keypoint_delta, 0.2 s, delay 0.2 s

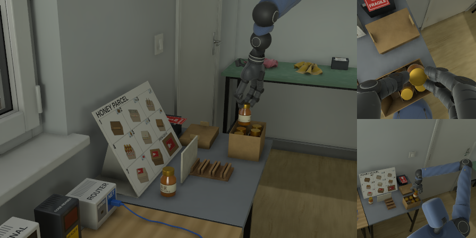R 276 474 1551, -11 97 22, 74 -7 67, 27, tips 0 -25 176, 15 25 178, -15 25 178. Base. Camera 661, 1 33 94, 100 -2 0

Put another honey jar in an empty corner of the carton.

R500535504511500509489502490t500511496i500490497m500491498 B500500500
